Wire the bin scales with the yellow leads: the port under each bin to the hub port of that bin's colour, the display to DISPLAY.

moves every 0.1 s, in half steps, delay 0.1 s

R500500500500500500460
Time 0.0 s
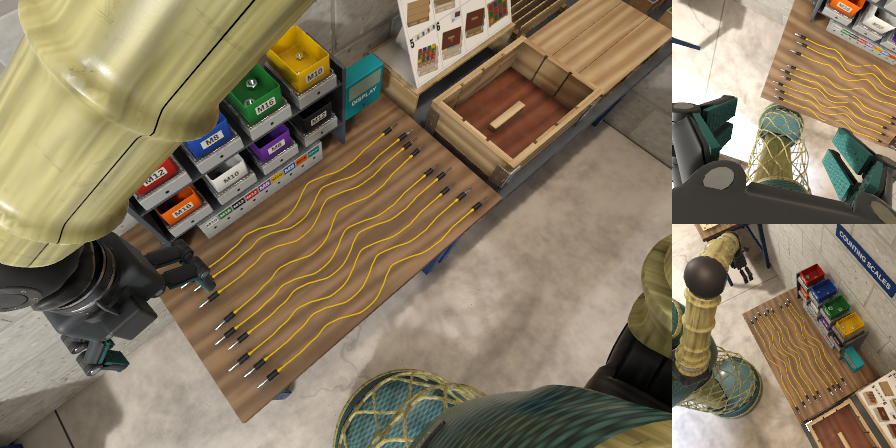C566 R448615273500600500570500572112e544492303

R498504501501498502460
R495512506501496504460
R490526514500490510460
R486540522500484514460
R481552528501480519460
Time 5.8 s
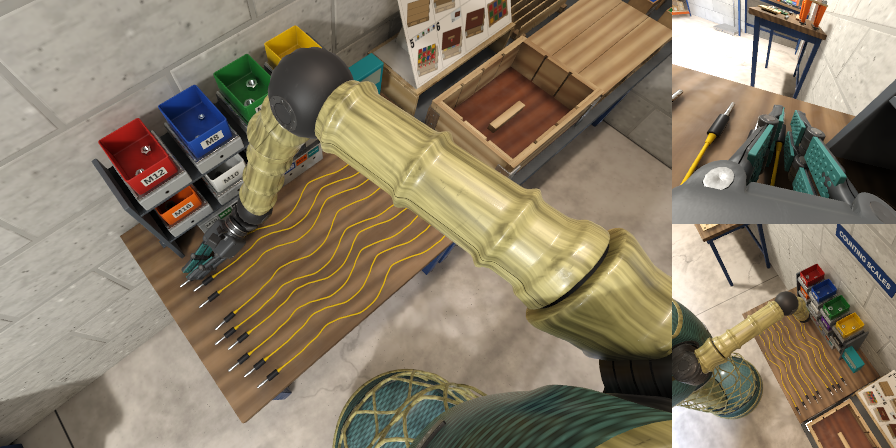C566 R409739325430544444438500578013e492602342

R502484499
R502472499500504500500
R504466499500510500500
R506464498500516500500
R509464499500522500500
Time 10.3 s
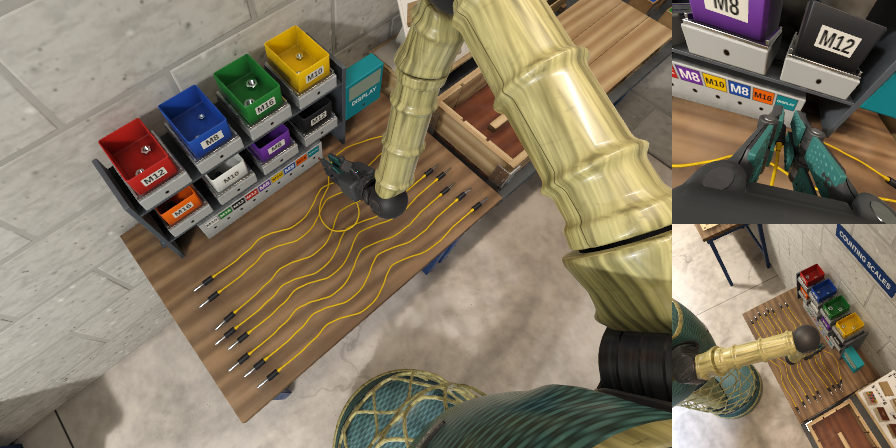C566 R496723392443545569577500564013e542580374

R492518506500502500500
R490530510501506502500
R488534511501506502500
R488528514500504500500
R486516515
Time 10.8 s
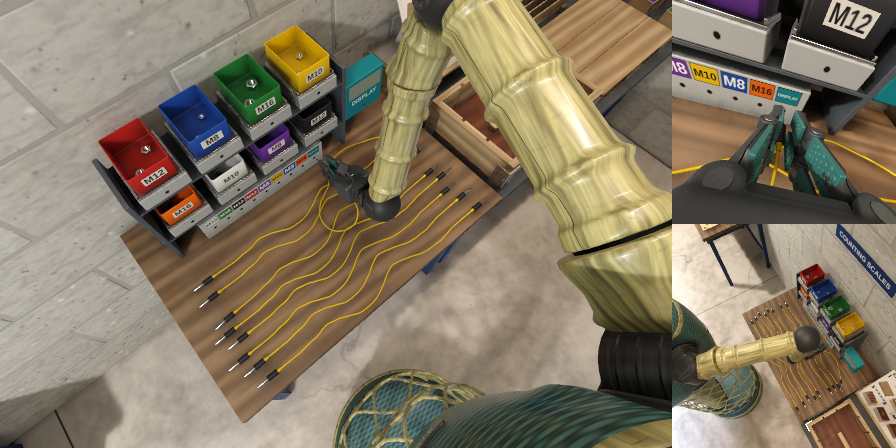C566 R494730394445544571579500561013e540587374

R485504513500502500500
R485498513
R484498519506500505500
R481500521511500509500
R480500524514500510500
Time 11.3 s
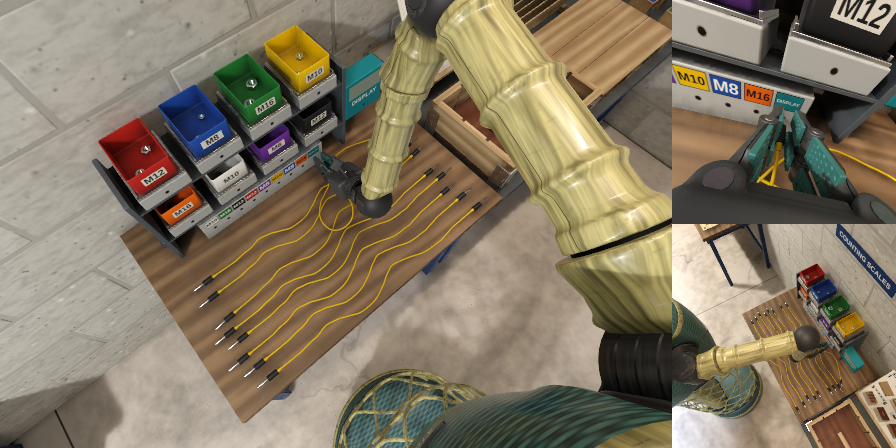C566 R490732399445541572580501561013e538589374

R479498525513500511500
R477498526
R482500523505500504500
R484498519
hold
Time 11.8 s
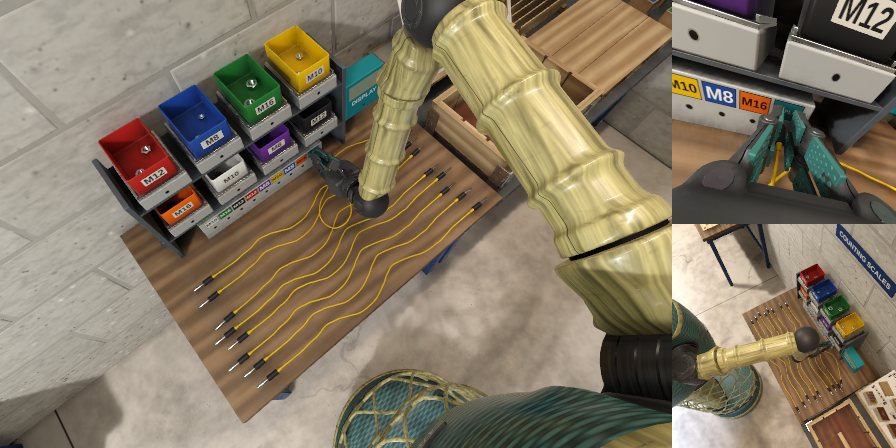C566 R488732402443535574579501561013e537594374

hold
R495500506
R502500499
R502500496
R502498496
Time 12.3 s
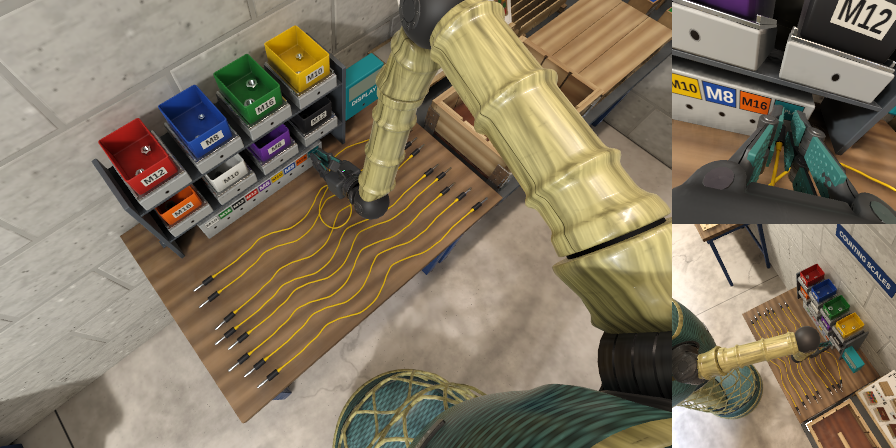C566 R488732402443534575579501561013e537594374

hold
hold
R499498498
hold
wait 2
R502498499500500500512
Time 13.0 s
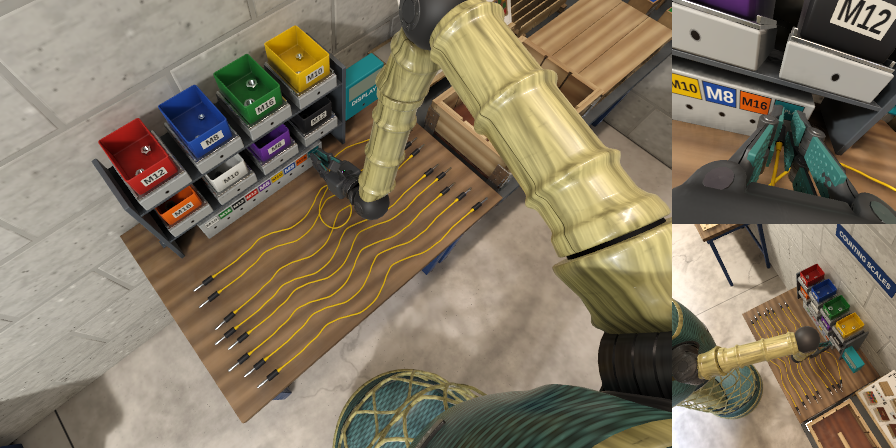C566 R488732402443533575579501561013e537594374

hold
hold
hold
R500498497
R505492494
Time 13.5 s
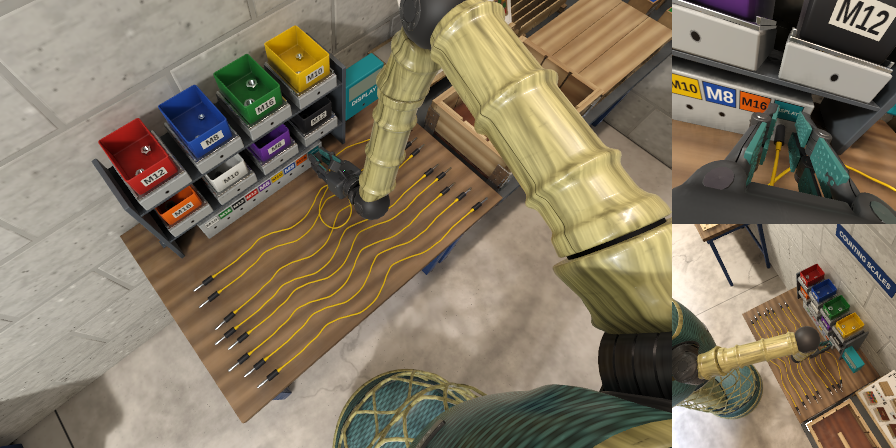C566 R488731401443533575579501561025e537594374

R507484490
R507474483500498500500
R503468476499494498500
R493468466500486497500
R479474456499478496500
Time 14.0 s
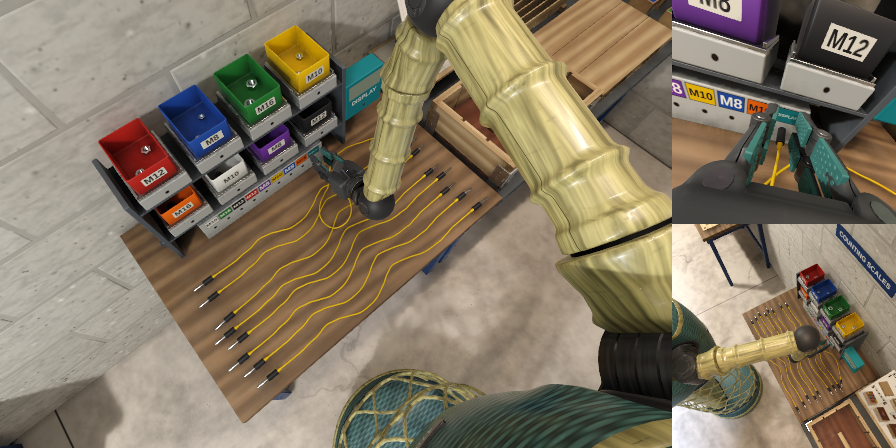C566 R489726397440534573577501563025e538589374

R465482451497472495500
R459488446495468493500
R454490442495464493500
R452492443495464493500
R451494444495462493500
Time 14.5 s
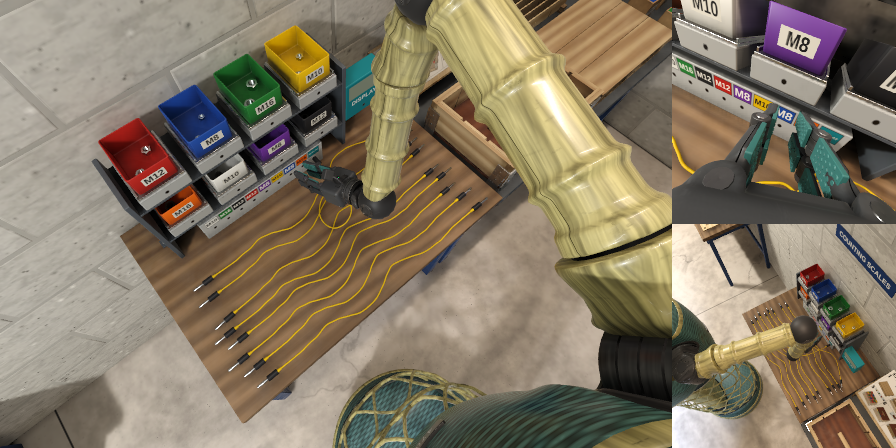C566 R479722382424540551556499583025e532581370

R451494444495462493500
R451496444497462495500
R450496447499464498500
R447498447500462500500
R447498447500462500500
